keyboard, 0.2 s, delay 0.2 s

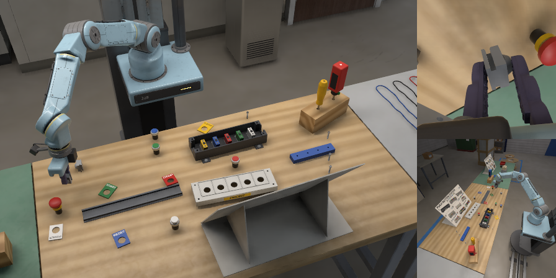R -469 1088 943, 0 99 -17, -1 -17 -99, 23. Base. Camera 1170, -1 70 71, 100 2 0

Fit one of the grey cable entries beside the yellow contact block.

> d48 r1 w20 i1 e8 l1 x23
